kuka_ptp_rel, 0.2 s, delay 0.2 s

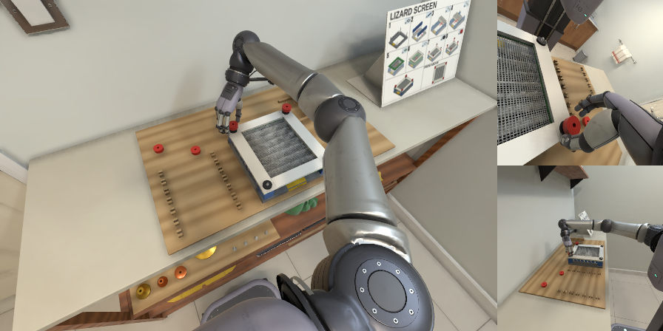R joints 91 40 94 56 -56 -102 -99, 534 -189 978, 0 0 -100, -50 87 0, 44, tips 12 11 105, 20 67 105, 5 67 106, -8 34 55. Torso joints 758. Base. Head -27 56. Camera 116 -34 1420, 50 -25 -83, -45 -89 0

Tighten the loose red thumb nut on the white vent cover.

PTP_REL {A1 0.06, A2 0.82, A3 -0.21, A4 4.02, A5 0.43, A6 1.94, A7 2.57}
GRIP(35.1)
